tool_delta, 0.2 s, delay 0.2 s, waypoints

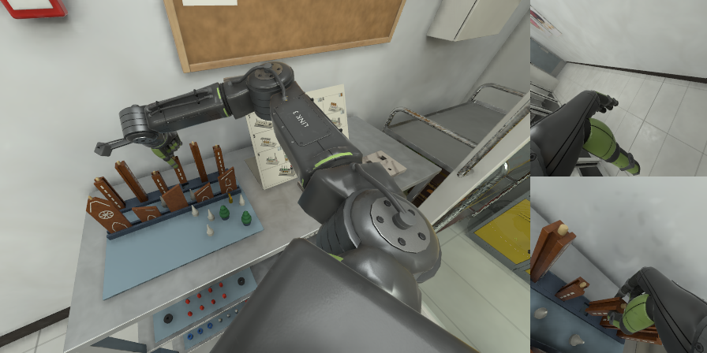R -294 425 483, 19 98 9, -44 0 90, 10, tips 15 28 124, 15 62 125, 7 44 64, -10 41 57, -21 41 52. L -492 311 -311, -1 100 0, 99 1 -10, 96, tips 15 12 123, 21 -106 124, 4 -106 125, -13 -107 122, -28 -104 102. Base. Head -52 46. Camera 566, 0 72 70, 100 0 0

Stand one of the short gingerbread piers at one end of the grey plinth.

R479498409500501499490t501513496i502487496m500501499r500500499l500500500 L500500500 B500500500
